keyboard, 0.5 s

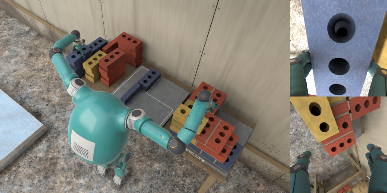R 435 1236 784, 35 93 9, 77 -35 54, 126, tips 0 -75 146, 12 74 147, -12 74 147. L -522 1506 1552, -5 100 5, 78 7 -62, 96, tips 0 61 146, 12 -53 147, -12 -53 147. Base. Camera 1704, 3 80 59, 100 -4 0

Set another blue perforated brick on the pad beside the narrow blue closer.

L> r50 x15
